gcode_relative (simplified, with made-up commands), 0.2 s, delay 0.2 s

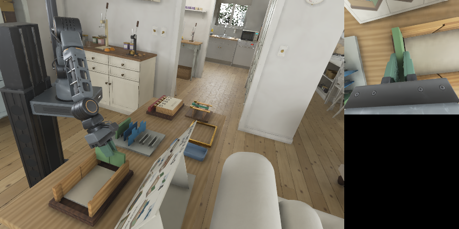R 392 -447 107, 51 -20 -84, -36 -93 0, 12. Base. Camera 560 -1070 615, 7 89 -46, 99 -2 11

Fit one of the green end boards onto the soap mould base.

G91 G1 X0.1 Y-0.1 Z-4.8 A0.0 B0.0 C0.0 S0.0
